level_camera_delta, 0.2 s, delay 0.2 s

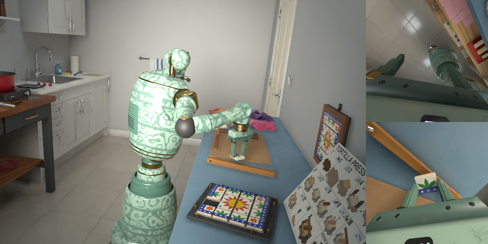R 297 499 1309, 1 100 1, -86 1 -50, 49. L -5 403 2128, 0 100 0, 44 0 -90, 110. Base. Camera 569, 2 26 96, 100 -7 0

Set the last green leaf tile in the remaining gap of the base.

R463499407499484501490 L500500500 B500500500
